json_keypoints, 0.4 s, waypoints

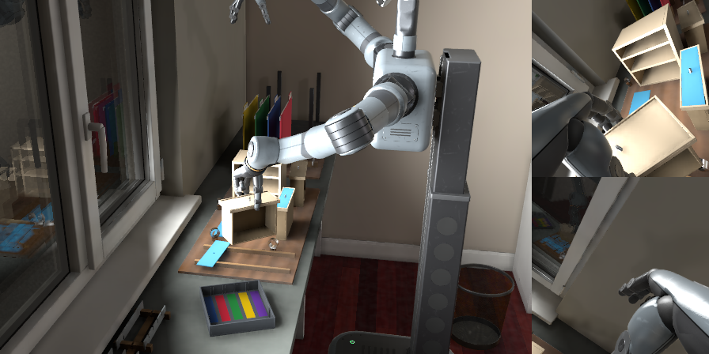R 554 -248 647, 0 0 -100, 100 0 0, 96, tips 17 -13 122, 29 106 123, 6 107 125, -18 107 121. L 464 189 189, 1 -1 -100, -64 77 -1, 70, tips 16 -4 124, 28 -91 125, 6 -91 124, -14 -43 56. Base. Camera 99 1905 967, 17 -91 -37, -98 -18 1
{"right": {"points": [553.6, -247.9, 767.5, 495.6, -247.8, 647.5, 611.6, -247.9, 647.4], "thumb": [16.8, -12.7, 121.9], "index": [29.1, 106.0, 123.5], "middle": [5.6, 107.0, 124.6], "ring": [-18.0, 106.8, 121.1]}, "left": {"points": [463.3, 189.2, 309.2, 435.7, 223.5, 188.8, 493.3, 153.8, 189.7], "thumb": [16.2, -3.9, 124.1], "index": [27.6, -90.7, 124.9], "middle": [5.6, -91.0, 124.4], "ring": [-13.5, -42.7, 56.4]}, "base": [0.0, 0.0, 0.000]}

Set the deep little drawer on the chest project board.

{"right": {"points": [553.4, -247.9, 767.5, 495.4, -247.8, 647.5, 611.4, -247.9, 647.5]}, "left": {"points": [431.9, 221.6, 296.2, 423.5, 258.0, 176.1, 440.9, 184.5, 176.4], "thumb": [20.1, -43.8, 118.1], "index": [26.1, -70.5, 124.1], "middle": [5.6, -70.6, 121.4], "ring": [-13.5, -43.2, 56.4]}, "base": [0.1, 0.0, 0.000]}
